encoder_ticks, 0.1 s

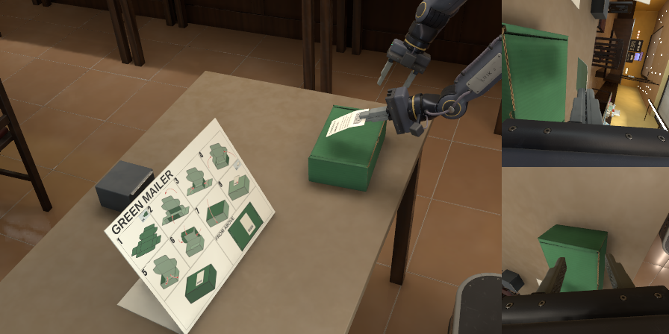R joints -16 39 -40 107 59 29 21, 519 -245 158, 38 27 -88, -92 0 -40, 57. L joints -71 78 -44 108 46 -35 99, 558 -41 185, 94 0 -34, 34 0 94, 0. Torso joints 570. Base. Camera 366 1234 1093, 29 -71 -64, -94 -32 -8
1865,2487,1599,3267,2715,2383,2292,57,1242,2934,1547,3275,2576,1645,3177,0,570,0,0,2048

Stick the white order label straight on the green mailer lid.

1778,2570,1529,3189,2641,2431,2457,49,1255,2948,1587,3225,2652,1638,3096,0,570,0,0,2048
